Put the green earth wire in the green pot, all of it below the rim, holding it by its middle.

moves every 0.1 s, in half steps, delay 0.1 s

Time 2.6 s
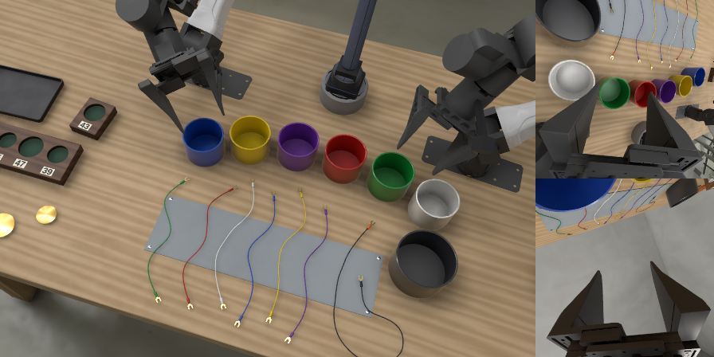C561 R480685378544528415588468535075 L570687361448583479419459542075

hold
R492504495504506501500 L501500497500498500500
R480508486513516502493 L504500492500494500500
R470520477529526502500 L510500479500486500500
R465532468543536501488 L517500466500476500500
R463540462559542504500 L528500449500464500500
R462548459570548506491 L539500437500454500500
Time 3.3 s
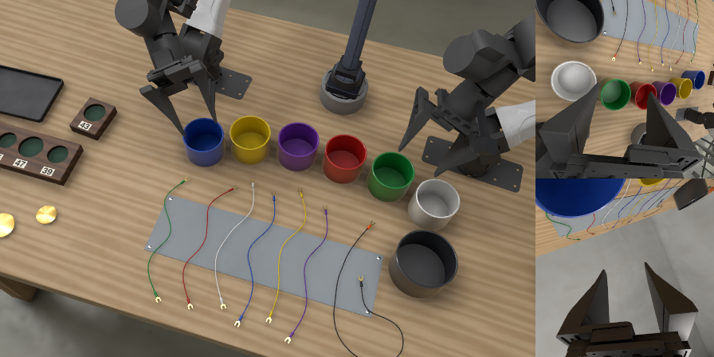C561 R479688375539536415590465527059 L571687359449583476417460538075

R461556457582552508500 L550500426500446500500
R456562456591556510492 L562500420500438500500
R455564457598558511500 L574502416500432500500
R451560460601560514492 L584502416500428500500
R451550460600558517500 L593502422500424500500
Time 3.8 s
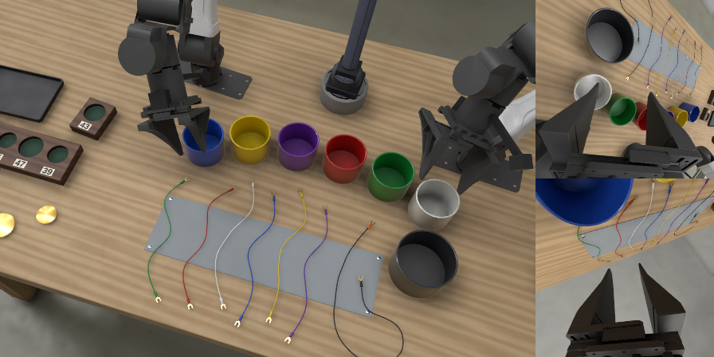C561 R475695366522569431593463493034 L580687347459583462409460511075

R453542453598556518494 L600500430500424500500
R453540447592554518500 L604500441500424500500
R455540440585550518497 L607500450498424501500
R455548435574546516500 L605498462498428501500
R458556432562540513500 L604498471498432501500
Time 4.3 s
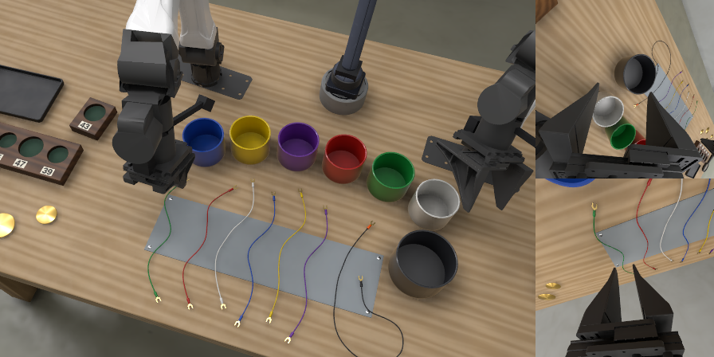C561 R468701352503594466588482456025 L597687336478583448413460472075

R463560439549532512500 L596498478499438498500
R468562452539526509500 L588498485499444498500
R474554469 L571498491499454498500
R479542482521514505500 L556498495499464498500
R484530491 L540496498
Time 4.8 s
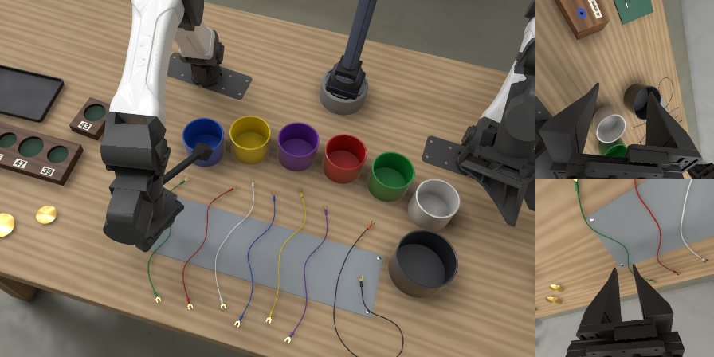C561 R462711340495599489581497441025 L611687332496583444426460446075

R488516496510508503500 L527496499500484500500
R490510497
hold
L504498499
R493512488498506501500
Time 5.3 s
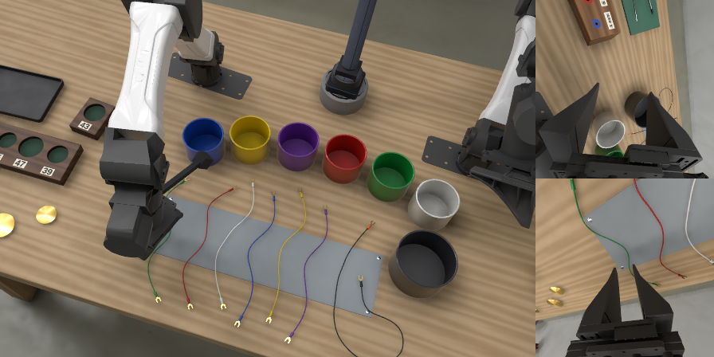C561 R462713339494600492580500439025 L615687332501583444431460440075

R495522470490508495495
R493538462485512495500
R489554464486516490495
R489568474490518491500
R490576489497516491500
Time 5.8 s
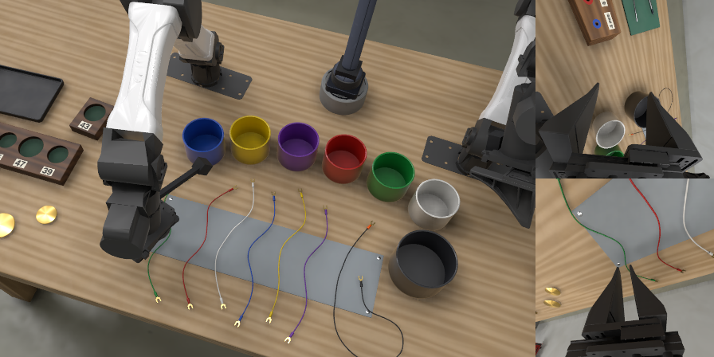C561 R461714336495599487577496437016 L615687332501583444431459440075

R492572496501514491500
R497564497
R499554498
R500546500501504496500
R501540502502504495500
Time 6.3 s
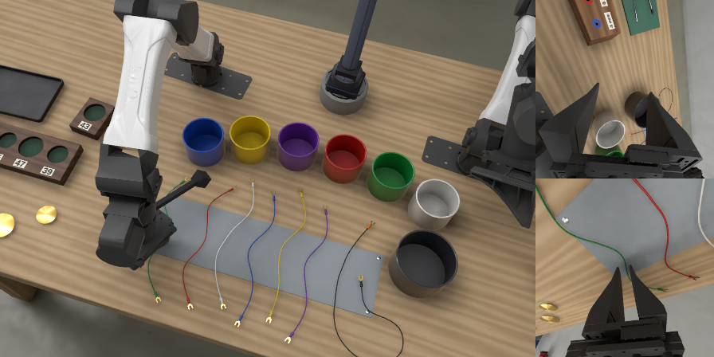C561 R460723335497599487574493433016 L615687332501583444431459440075

R499536504
R499532504
hold
hold
R503532514509502497495
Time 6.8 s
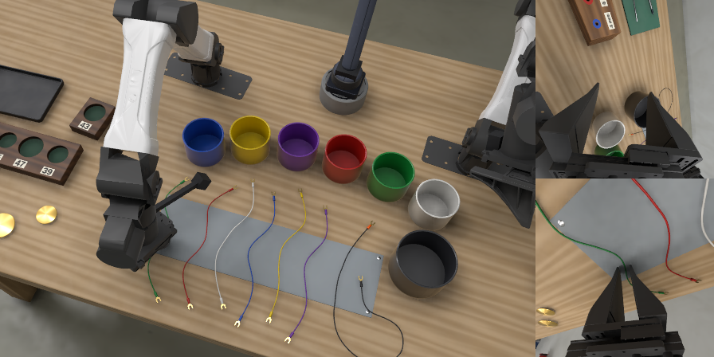C561 R460724335498599487574493433016 L615687332501583444431459440075

R506538521514500497493
R505542526516500498500
R506544528
R506546528
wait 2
R504546528516500498503
R504546528516500498503
R504546528516500498495
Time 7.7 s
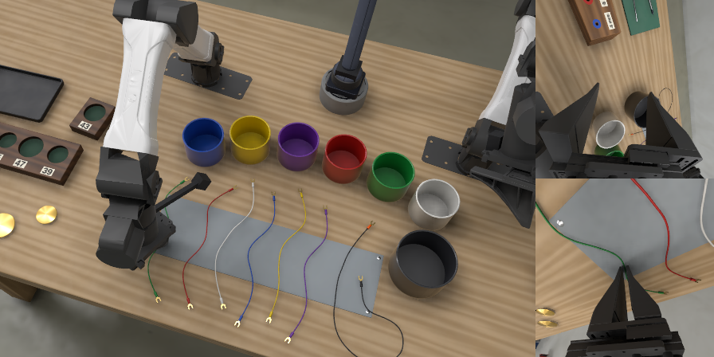C561 R460724335498599486574492433010 L615687332501583444431459440075

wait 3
R503522526515502499500
R505498526513502500500
R504470522506502504500
R505444519501502508500
R504428518494502513500
R505416513488502515500
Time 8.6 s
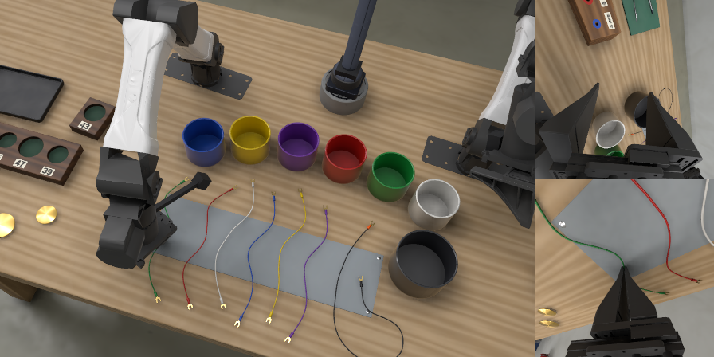C561 R460724336497599488574494433002 L615687332501583444431459440075

R504422505484502514500
hold
R499472509
hold
hold
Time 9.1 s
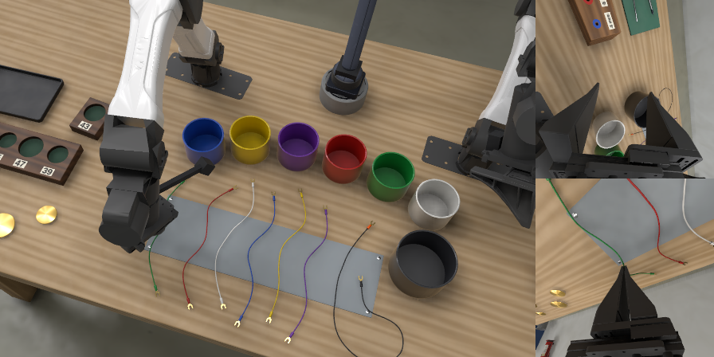C561 R461713336492598481574493433002 L615687332501583444431459440075

R501498508
hold
hold
hold
hold
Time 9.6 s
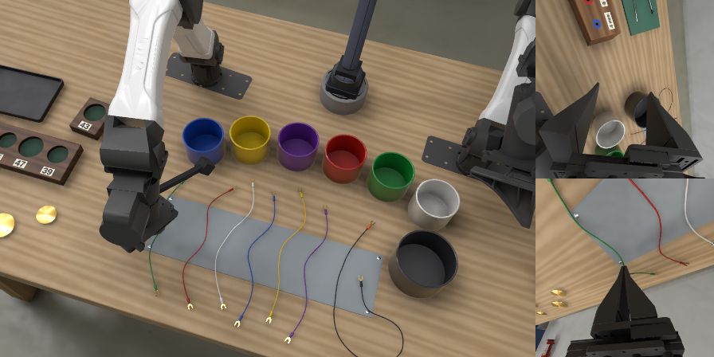C561 R461713336491598481574493433002 L615687332501583444431459440075

hold
hold
hold
hold
hold
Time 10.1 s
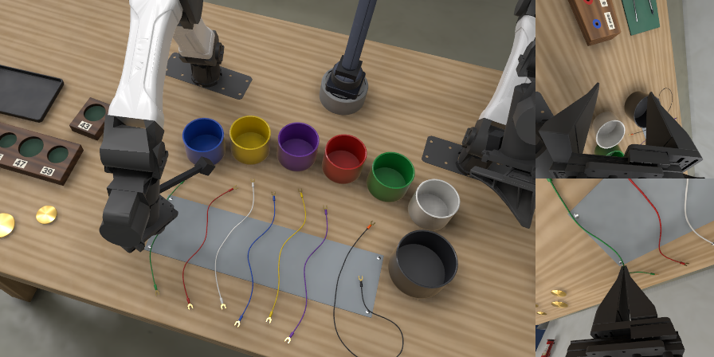C561 R461713336491598481574494433002 L615687332501583444431459440075

hold
hold
hold
hold
hold
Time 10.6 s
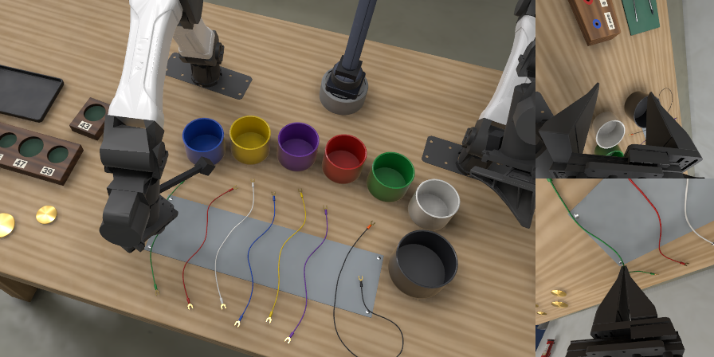C561 R461713336491598481574494433002 L615687332501583444431459440075

hold
hold
hold
hold
hold
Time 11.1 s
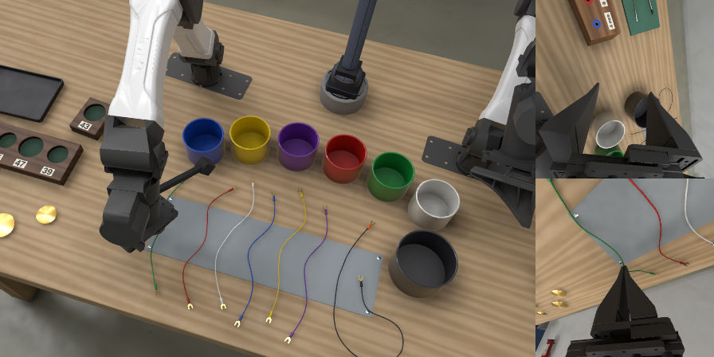C561 R461713336491598481574494433002 L615687332501583444431459440075

R503490509
R504482511499502504500
R502468512497502510500
R501450515494504513500
R501422515486504520500
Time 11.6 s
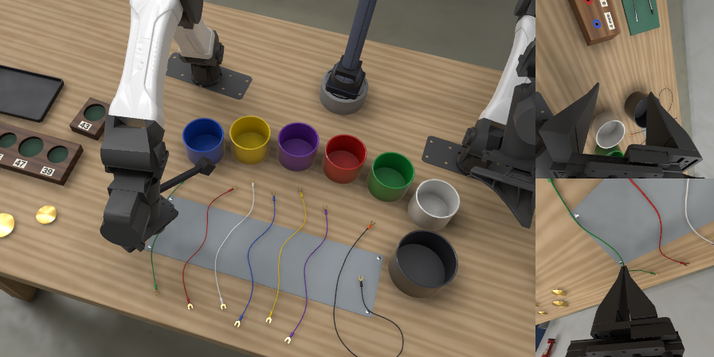C561 R461713336491598481574494433002 L615687332501583444431459440075

R500396513479502525500
R506374511470500530500
R516362509463496533500
R531354504453488534500
R547352500445480535500
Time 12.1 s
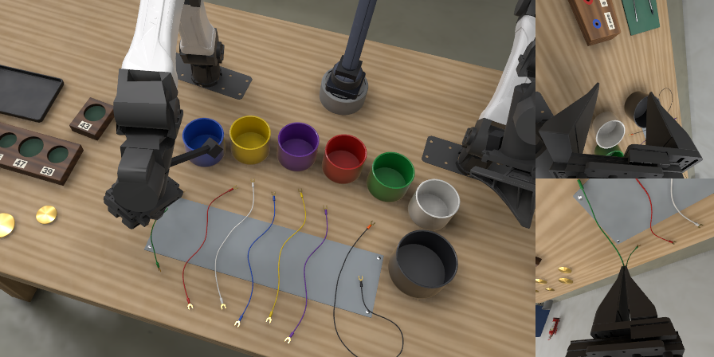C561 R462697336480592468575493434002 L615687332501583444431459440075

R568360505442470534500
R587368511440462535500
R609380520443454531500
R630394529445448531500
R643408537450442527500
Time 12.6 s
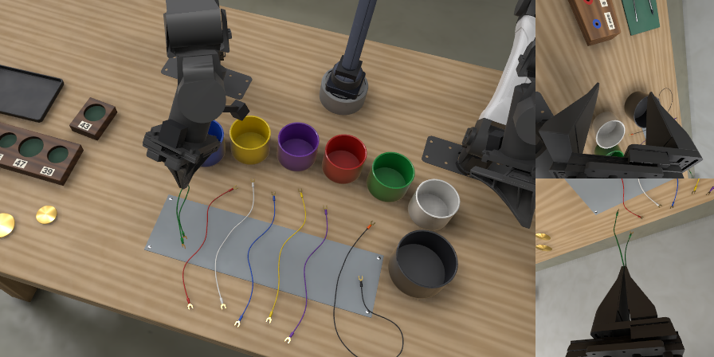C561 R477675340477575438587489453002 L615687332501583444431459440075

R652422543453438523500
R659432546458436520500
R666442546464434517500
R678456544471430513500
R688470542476426511500
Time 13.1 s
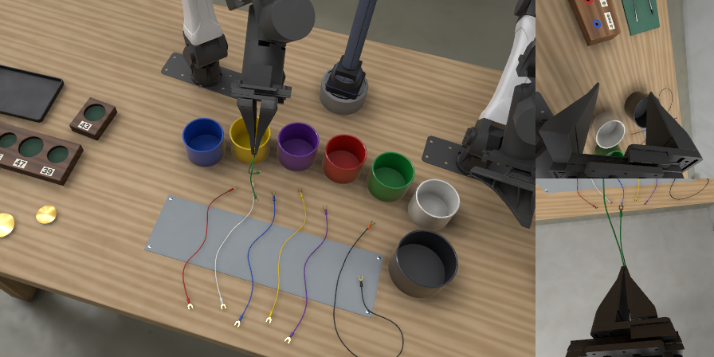C561 R506664348498558419599491491002 L615687332501583444431459440075

R695474544481424507500
R700478542482424504500
R703488543486426503500
R700492542488428502500
R689492540489434500500
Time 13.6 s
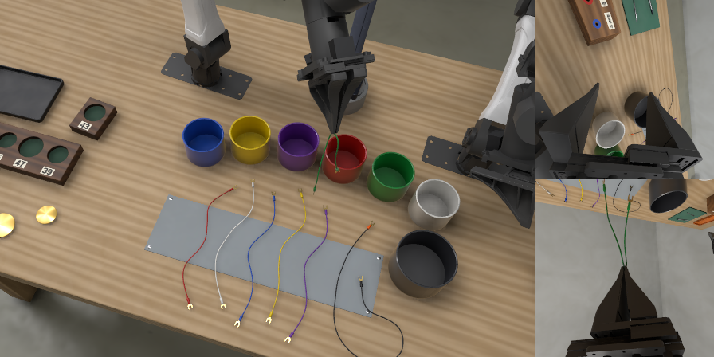C561 R537662357529552420595496532002 L615687332501583444431459440075

R672494540489440498500
R650498533490448497500
R627502528493458498500
R603504524495468498500
R581502517495476498500
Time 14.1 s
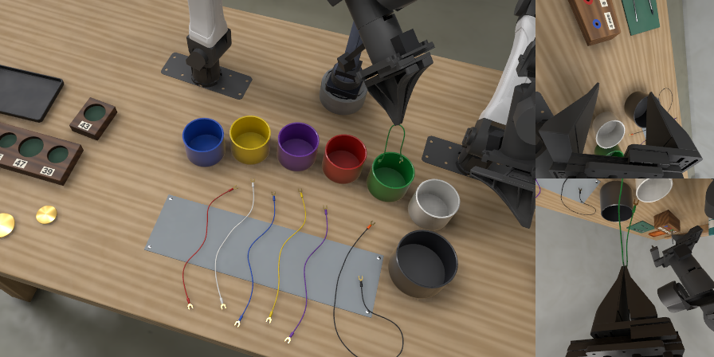C561 R561664364550551430582499558002 L615687332501583444431459440075

R560496512
R543492508497488497500
R532490501
hold
hold
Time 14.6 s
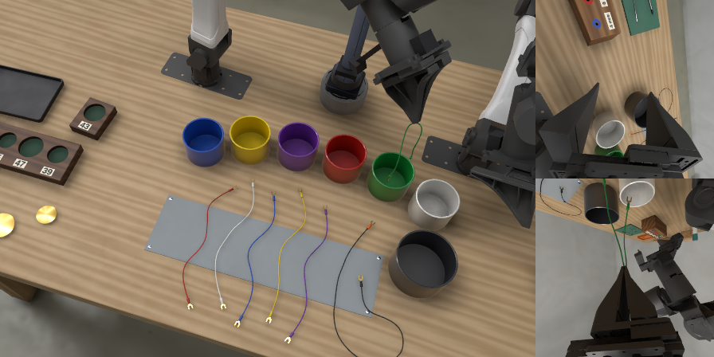C561 R568666366555552434577499564002 L615687332501583444431459440075

hold
hold
R518490498497496497500
hold
hold
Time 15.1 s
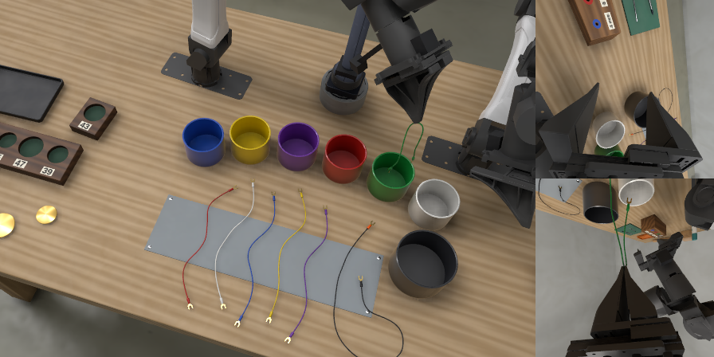C561 R568665366555551434577499564002 L615687332501583444431459440075

hold
hold
hold
hold
hold
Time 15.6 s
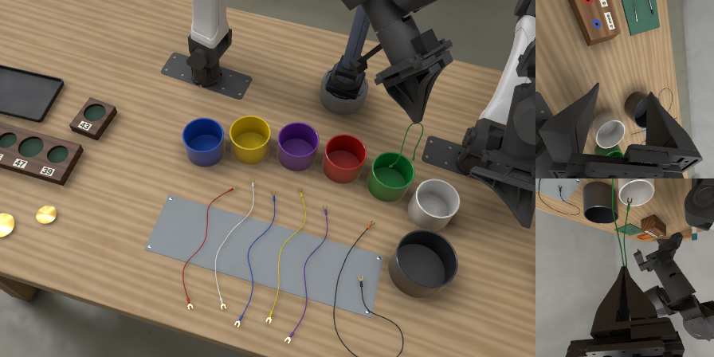C561 R568665366555551434577500564002 L615687332501583444431459440075

hold
hold
R504514505506496506500
R491538512516498515500
R484558514525500523500
R480576516534500528500
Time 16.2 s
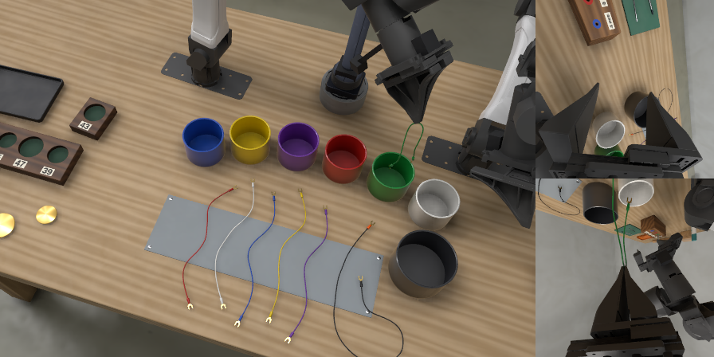C561 R568666366555553435577500564002 L616687332501583444431459440075

R480592516541502532500
R483600512545502535500
R488604507547502534500
R492604503547502534500
R497598499543502531500
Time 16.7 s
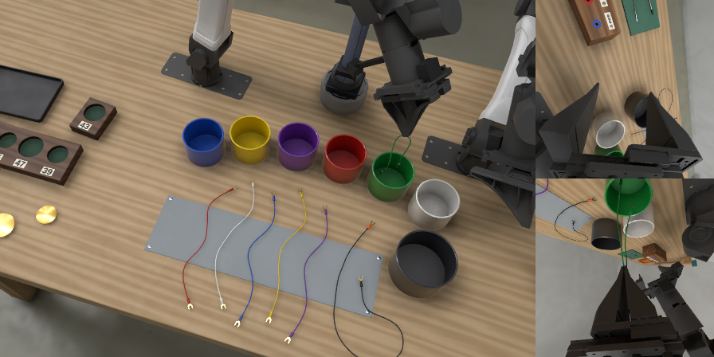C561 R567679367545571446577501564002 L615687332501583444431459440075

R501590497537502527500
R501572497529502521500
R501554497523502515500
R502534499
R502518499
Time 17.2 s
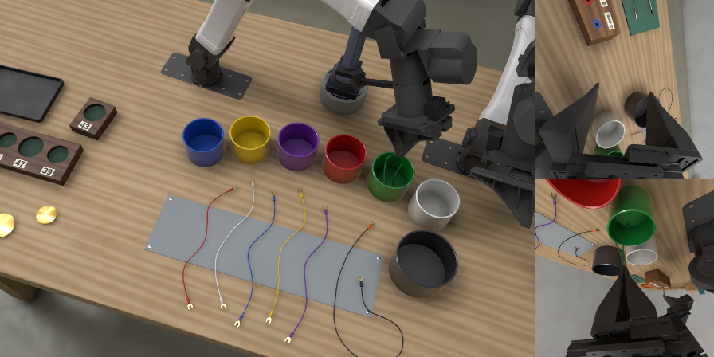C561 R568692366534584458577500564002 L616687332501583444431459440075

hold
hold
R502508499506500500500
R508516505512496498500
R518528508519492493500
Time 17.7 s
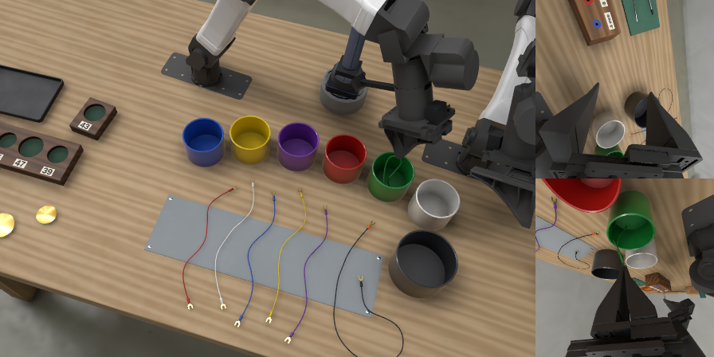C561 R568693366533585460577500564002 L616687332501583444431459440075

R529548502524488491500
R536568493528486488500
R533592490526488490500
R526608489521490492500
R515610495516492496500
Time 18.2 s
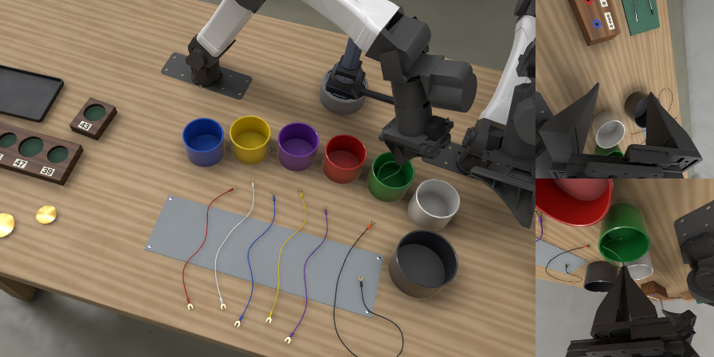C561 R570701366537588471574490566002 L615687332501583444431459440075

R502608506513494502500
R493598511512494504500
R493580509510496505500
R494556502
R497538499
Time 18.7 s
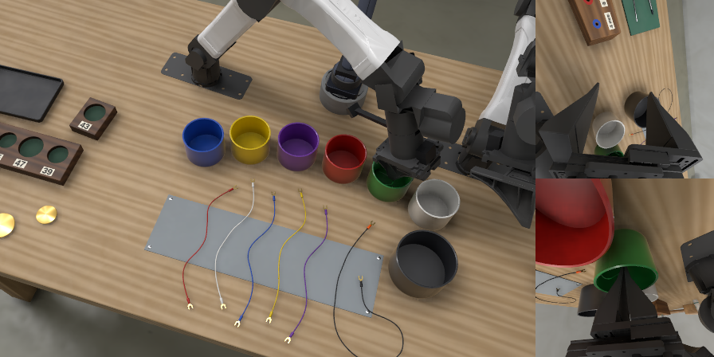C561 R570714368537591478573486567002 L616687332501583444431459440075

hold
hold
hold
hold
hold
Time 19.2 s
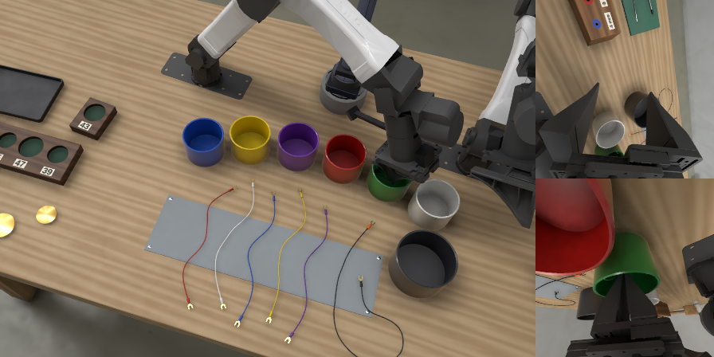C561 R570715367537590478573486567002 L616687332501583444431459440075

hold
hold
R496522499503498503511
hold
hold
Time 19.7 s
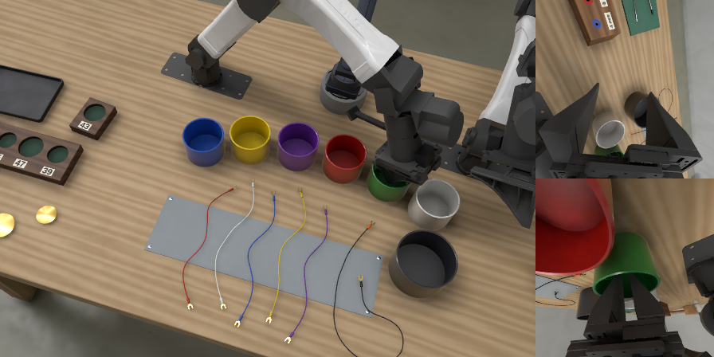C561 R570715367537590478573486567013 L616687332501583444431459440075

hold
R491512503504500505500
R484494508506500506500
R480468509
R481438511504500505500
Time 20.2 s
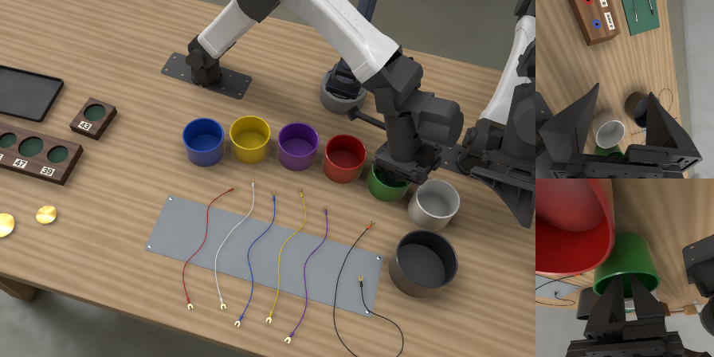C561 R570715367537590479573486567013 L616687332501583444431459440075

R486406509497502499508
R494376506488504490500
R488362515481504483518
R474356529477508477500
R466360540474508475516
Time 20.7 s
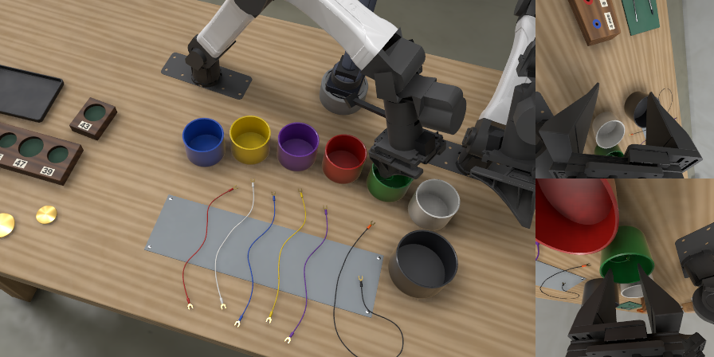C561 R568705369537590478573487567039 L615687332501583444431459440075

R456378554476506475500
R457406552480506480505
R468432539483504483500
R479454525486504486500
R490470512
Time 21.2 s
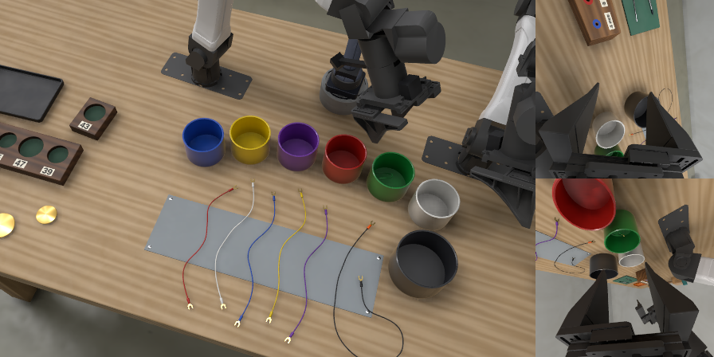C561 R561686377547582467572485567060 L616687332501583444431459440075

hold
hold
hold
hold
hold
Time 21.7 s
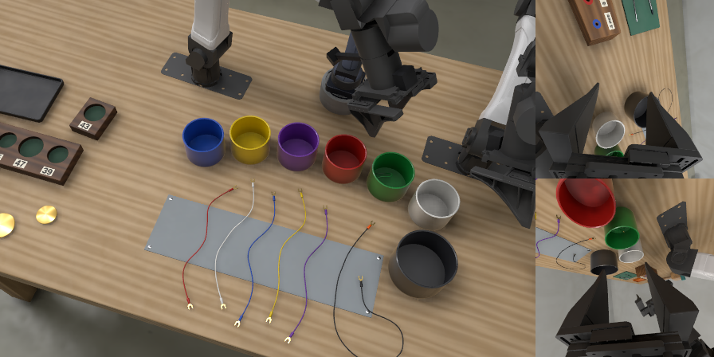C561 R560684378549580465573485567060 L615687332501583444431459440075

hold
hold
hold
hold
hold
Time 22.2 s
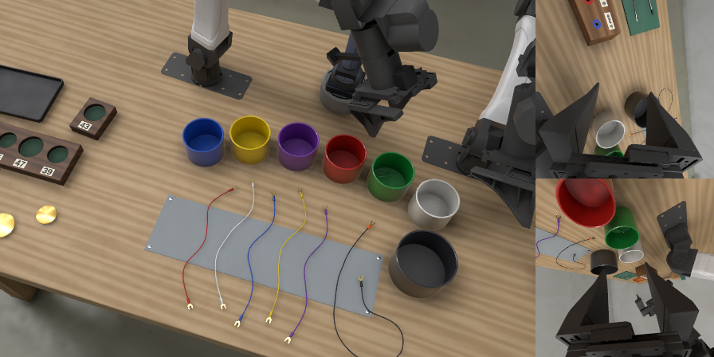C561 R560684378549580465573485567060 L616687332501583444431459440075

hold
hold
hold
hold
hold
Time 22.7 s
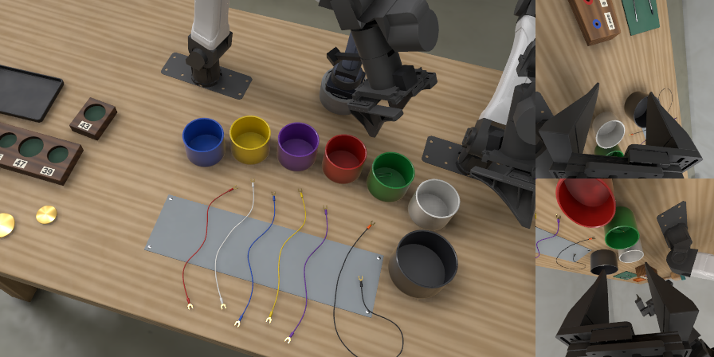C561 R560684378549580465573485567060 L616687332501583444431459440075

hold
hold
hold
hold
hold
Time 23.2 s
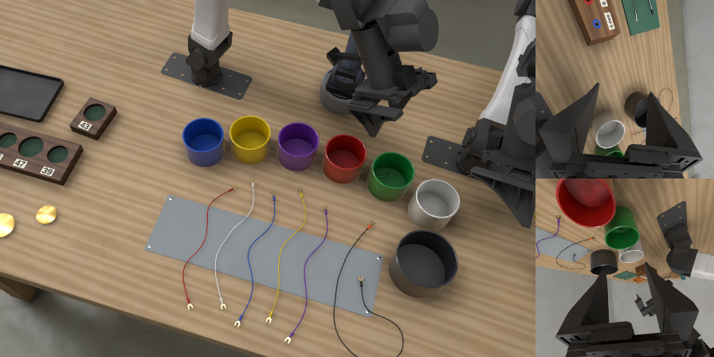C561 R560684378549580465573485567060 L616687332501583444431459440075

done
